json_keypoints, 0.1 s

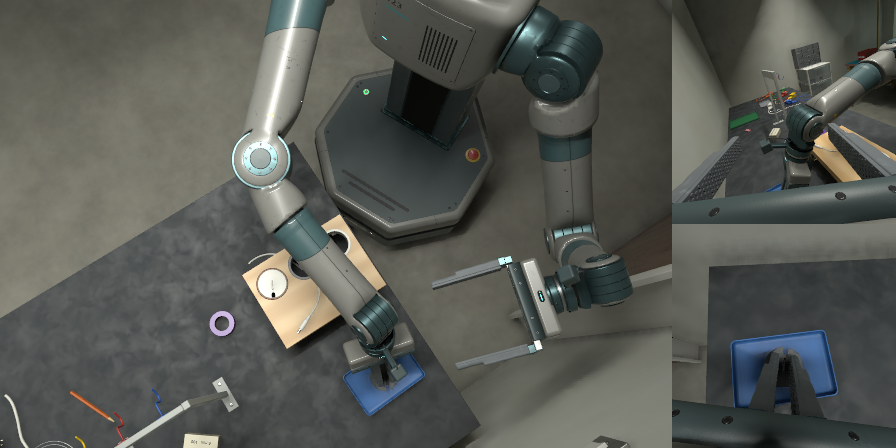R 666 290 28, 27 34 -90, 78 -62 0, 16. L 537 317 310, 73 -65 -22, -68 -72 -11, 128. Base. Camera 693 194 1365, -18 -12 -98, -54 84 -1
{"right": {"points": [633.8, 249.7, 136.2, 651.8, 301.4, 28.0, 679.6, 279.4, 27.9]}, "left": {"points": [450.1, 394.9, 335.8, 486.9, 263.1, 301.9, 587.7, 370.2, 318.0]}, "base": [0.0, 0.0, 0.000]}

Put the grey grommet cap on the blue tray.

{"right": {"points": [633.8, 249.7, 134.2, 649.5, 303.7, 26.2, 682.3, 277.6, 26.1]}, "left": {"points": [450.3, 395.2, 335.7, 487.1, 263.4, 301.8, 588.0, 370.4, 318.0]}, "base": [0.0, 0.0, 0.001]}
